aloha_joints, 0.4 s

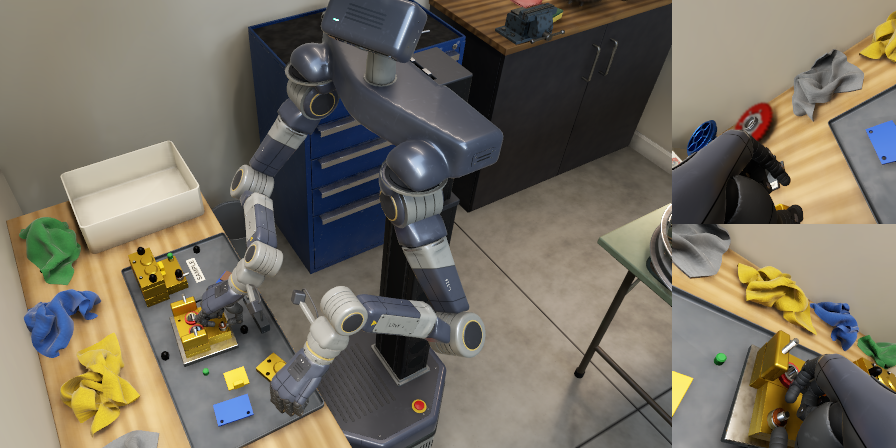R joints 2 36 -73 84 -4 -95 87, 460 20 59, 2 -2 -100, 94 -34 2, 16, tips 18 25 106, 17 68 108, 6 44 71, -10 41 62, -21 40 57. L joints 88 39 -72 118 34 -87 15, 425 354 196, 0 0 -100, -98 -17 0, 12, tips 15 -28 124, 15 -66 126, 6 -43 74, -10 -40 66, -22 -39 60. Torso joints 645. Base. Camera 638 915 1272, -34 -62 -71, -88 48 0
[1.534, 0.680, -1.252, 2.067, 0.600, -1.522, 0.260, 0.12, 0.015, -0.028, 0.124, 0.015, -0.066, 0.126, 0.006, -0.043, 0.074, -0.010, -0.040, 0.066, -0.022, -0.039, 0.060, 0.041, 0.635, -1.272, 1.466, -0.068, -1.650, 1.511, 0.16, 0.018, 0.025, 0.106, 0.017, 0.068, 0.108, 0.006, 0.044, 0.071, -0.010, 0.041, 0.062, -0.021, 0.040, 0.057, 0.645, 0.000, 0.000, 0.000]

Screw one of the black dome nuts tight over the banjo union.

[1.533, 0.680, -1.252, 2.068, 0.600, -1.522, 0.261, 0.12, 0.015, -0.027, 0.124, 0.015, -0.065, 0.126, 0.006, -0.043, 0.074, -0.010, -0.040, 0.067, -0.021, -0.040, 0.060, 0.071, 0.639, -1.272, 1.518, -0.062, -1.676, 1.471, 0.17, 0.018, 0.025, 0.106, 0.017, 0.068, 0.108, 0.006, 0.044, 0.074, -0.010, 0.041, 0.065, -0.021, 0.040, 0.059, 0.645, 0.000, 0.000, 0.000]
